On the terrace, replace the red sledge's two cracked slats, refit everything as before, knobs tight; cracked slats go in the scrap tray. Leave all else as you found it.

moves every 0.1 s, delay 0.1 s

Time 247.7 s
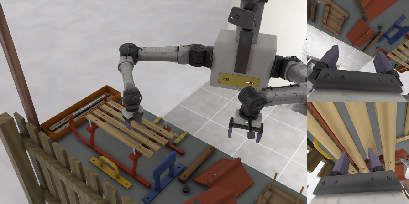C538 R473774551500600500583500555052e465716632 L583717468500600500405500532094e658684499

R554496486500523499500e501496470 Le500500500
R555498486500522499500
R554499486500521500500
R554501487500521500500
R554503486500521499500
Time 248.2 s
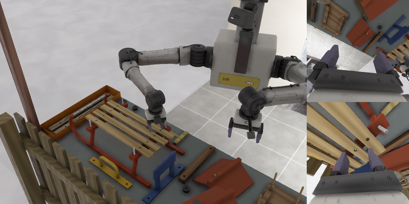C538 R502772543499600500598501519052e465715615 L583717469500600500405500532094e658684499

R554506486500522499500e510501454
R553510486500523500500e515501451
R551516486500524500500
R549523486500524500500
R544530486500524500500
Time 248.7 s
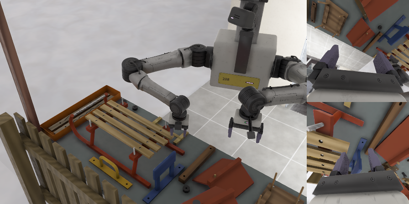C538 R529777535500600500598500478052e471716590 L583717468500600500405500532094e658684499

R539536486499523499500
R533541487499521499500
R529543489500519500500e523527473
R521537491500515500500e519522480
R514529493500511500500
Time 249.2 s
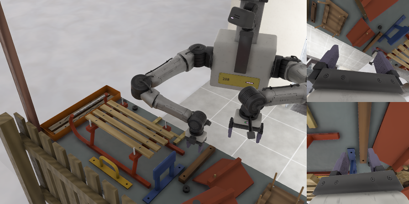C538 R549796528500600500582500442052e483730571 L583717469500600500405500532094e658684499

R507516496500506500500
R503506498
hold
hold
hold
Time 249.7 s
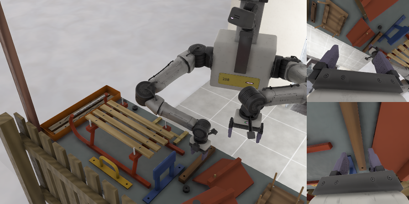C538 R553804525500600500575500434052e487735567 L583717468500600500405500532094e658684499

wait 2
R499507500
R499515501
R500526501
R501532500
R500530500
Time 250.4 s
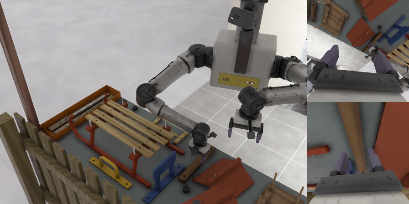C538 R553812526500600500575500434052e488738567 L583717468500600500405500532094e658684499

R500520500
R500509500499500500500
R500503500
hold
R500500500500500500472
hold
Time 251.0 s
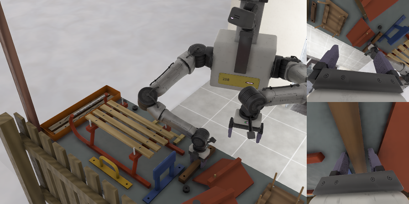C538 R553819526500600500575500434052e489744567 L583717468500600500405500532094e658684499

hold
hold
hold
hold
hold
hold
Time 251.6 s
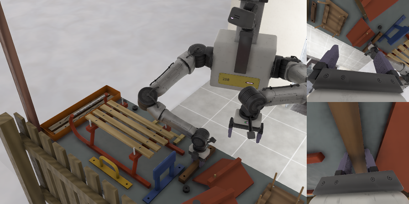C538 R553819526500600500575500434035e489744567 L583717468500600500405500532094e658684499

R500499500
R500494500
R499488500e497490499
R499484499
R500485500
R500490500
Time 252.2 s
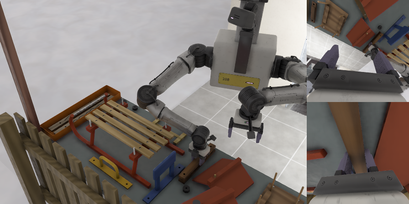C538 R553814525500600500575500434035e489741567 L583717468500600500405500532094e658684499

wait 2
R500500500
R501499500
R501494501
R502485501500499500500
R502471500500498500500
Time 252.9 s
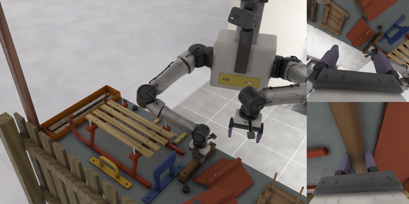C538 R553812526500600500575500434035e488739567 L584717469500600500405500532094e658684499

R501459500500497500500
R499450500500496500500e493471500
R495446500500496500500e491467503
R486447499e487469510
R477452500e484473517
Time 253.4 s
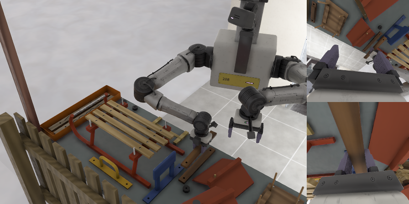C538 R553790526500600499579500439035e485727568 L584717469500600500405500532094e658684499

R466459503e480476526
R458468508501501500500e476480535
R452476513e474486543
R450482517500501500500e476492548
R451486521e479492550
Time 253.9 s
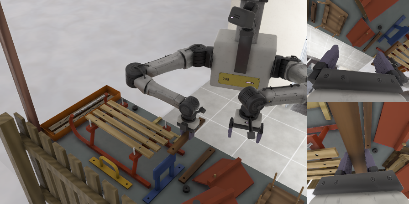C538 R535771529500600500579500438035e474716583 L583717468500600500405500532094e658684499

R451489523
R451491525
R451492526
R452493526
R452494526
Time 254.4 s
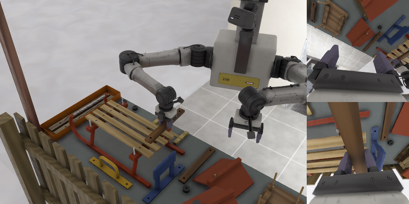C538 R509765542500600500579499438035e465714611 L583717469500600500405500532094e658684499

R452495527
R452497528
R451497527
R451498526
R451499526
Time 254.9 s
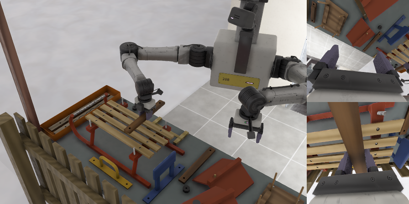C538 R484763557500600500579500438035e465715637 L583717469500600500405500532094e658684499

R451501526500501500500
R451502525500502500500
R450504524500502501500
R450505524500502501500
R451507525500503500500
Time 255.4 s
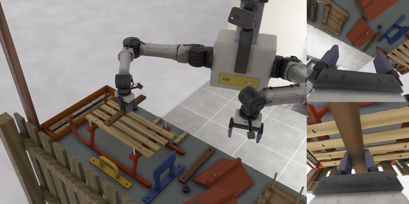C538 R458763571500600500577499437035e468716652 L583717469500600500405500532094e658684499

R453510526
R457512527500502501500e504504511 Le500499500
R467512524
R477509519
R487506512
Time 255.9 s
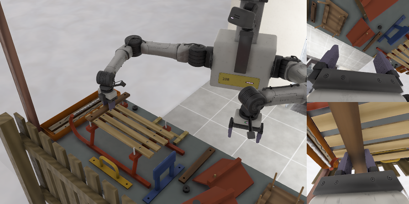C538 R436769585500600499575499434035e471717659 L583717469500600500405500532094e658684499

R495502505
hold
R500500500
hold
hold
hold
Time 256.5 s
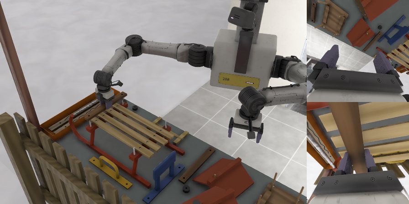C538 R432771589500600500575500434035e471717660 L583717468500600500405500532094e658684499

R500502499
R500505499501499500500
R500507499
R500507499
R500507500
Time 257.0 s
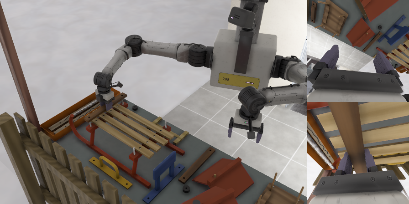C538 R432773588500600500576500435035e471717660 L583717468500600500405500532094e658684499

R500506500
hold
R500501500
hold
hold
R500503500
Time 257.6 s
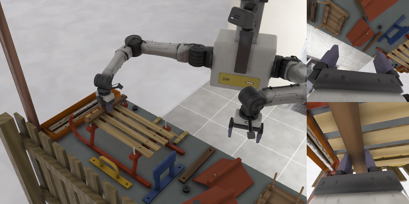C538 R432775588500600501576500435035e471717659 L583717468500600500405500532094e658684499

R500507500
R500512500
R500513500
R500513500
R500510500
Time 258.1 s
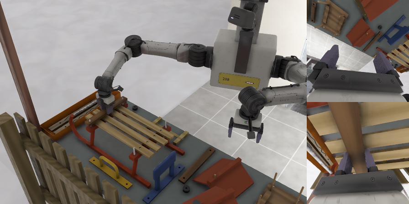C538 R432780588500600500576500435035e471717659 L583717468500600500405500532094e658684499

R500505500
hold
hold
R500501500500500499517
hold
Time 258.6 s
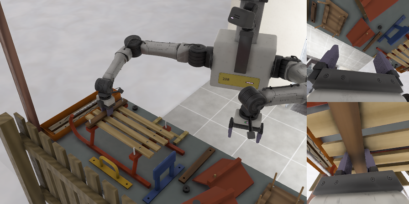C538 R432782588500600500576500435035e470717658 L583717468500600500405500532094e658684499

hold
hold
hold
hold
R500499500
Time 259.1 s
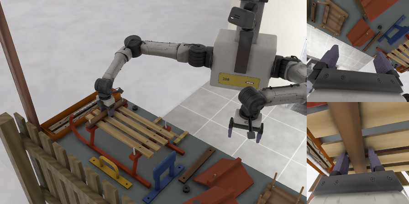C538 R432782588500600500576500435052e470717658 L583717468500600500405500532094e658684499

R500493500
R500486499
R501482492500496500500
R502482482500491500488
R503482466500483500500
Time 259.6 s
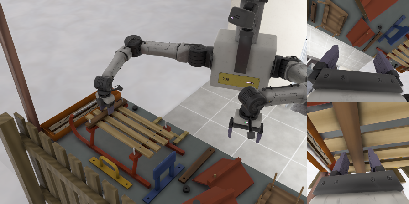C538 R433777586500600500578500438052e470717658 L583717469500600500405500532094e658684499

R503484453500476500500
R504488445500472500500
R503493444500471500500
R501501445500470500500e494498448
R499508445500469500500e497498445
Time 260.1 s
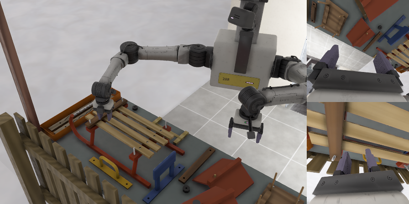C538 R434771561501600500598499479040e465716638 L583717468500600500405500532094e658684499

R497515446500468501500e501501444
R497519447499467501500e504506442
R499521448499466500500
R501521448500466500500
R504522448500467500500
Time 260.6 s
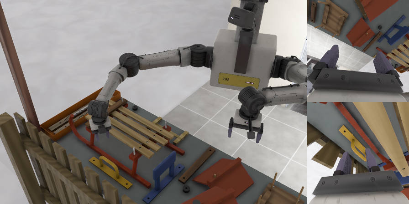C538 R432779533501600500593499538040e466718608 L583717469500600500405500532094e658684499

R507524452499470500500
R507524462499475501500
R505520474500482501500
R502511486500490500500
R500504494
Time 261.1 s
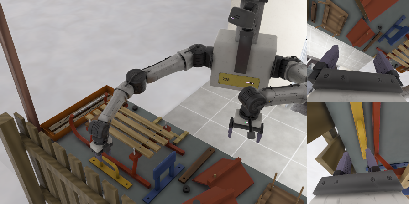C538 R435790512501600501567499574040e476726581 L584717468500600500405500532094e658684499

R499501499
R500501500500500501500
hold
hold
hold
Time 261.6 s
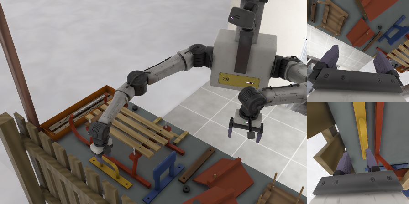C538 R435791511500600500566500575040e477727579 L583717468500600500405500532094e658684499

R501503503
R504507507
R507514511
R510520512500499500500
R508525509
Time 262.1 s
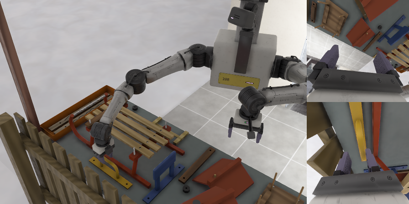C538 R437795515500600500566500575040e475727583 L583717468500600500405500532094e658684499

R504526504
R501522501
R500514500
R500507500
hold
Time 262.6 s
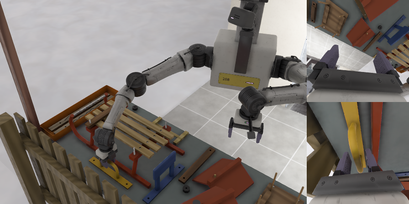C538 R438805516500600500566500575040e475732584 L584717468500600500405500532094e658684499

hold
R500499500500500500467
hold
hold
hold
hold
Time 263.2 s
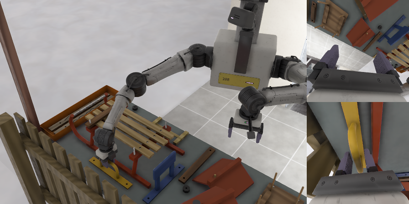C538 R438805516500600500566500576029e475733584 L583717468500600500405500532094e658684499

hold
hold
hold
hold
R500494500
R500488500
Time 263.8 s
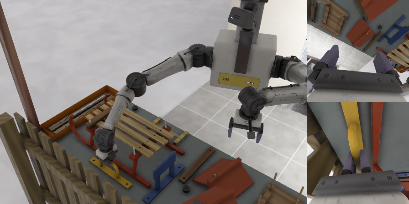C538 R439805516500600501566500575015e475733584 L583717468500600500405500532094e658684499

R499484500
R499485500
R500491500
R500496499
hold
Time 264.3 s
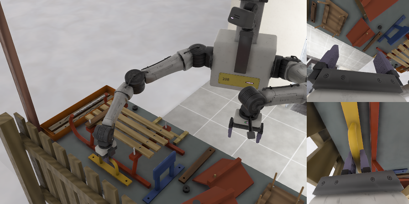C538 R438799516500600501566500575015e474729586 L583717469500600500405500532094e658684499

hold
R499494500499502500500
R497486500499505500500
R494473499500508500500
R492462499500512500500
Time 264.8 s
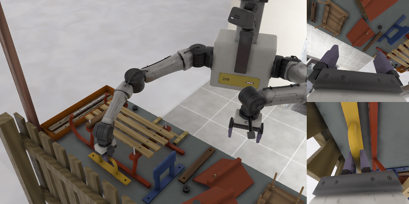C538 R438795516500600500569500572015e473728587 L584717469500600500405500532094e658684499

R491453500500515500500
R491449503500517500500
R492448506500518500500e495474507 Le500500500
R493449509500518500500e495474512
R496454515500518499500
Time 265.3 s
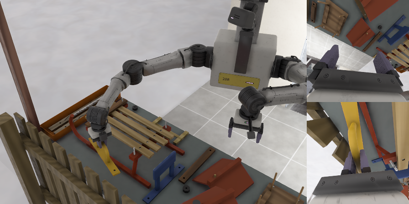C538 R434770518500600500587500549015e471717590 L584717468500600500405500532094e658684499

R499461522500518499500
R501472532500519500500
R501481538501518500500
R499489542501518500500
R496492542500519499500
